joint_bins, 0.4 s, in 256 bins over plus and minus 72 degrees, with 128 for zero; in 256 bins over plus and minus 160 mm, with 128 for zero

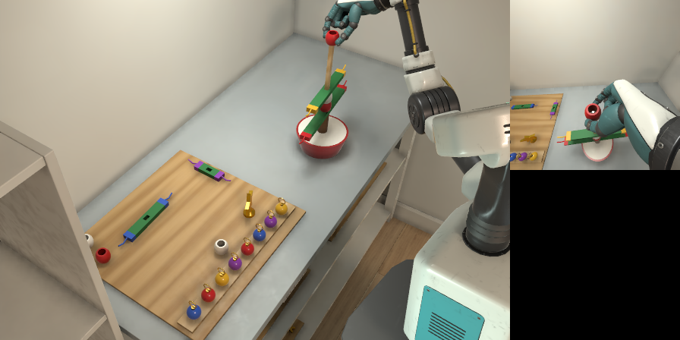R joints 81 39 64 55 -102 21, 624 -437 373, 10 61 -78, 98 -18 -2, 18, tips 15 23 124, 15 68 125, 7 45 63, -10 43 56, -22 42 51. Torso joints 247. Base. Camera -36 582 1074, 48 -52 -70, -74 -67 0

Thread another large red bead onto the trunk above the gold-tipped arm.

119 131 135 134 133 129 10 127 124 129 127 131 129 128 128 128 128 128 128 128 128 128 128 128 128 128
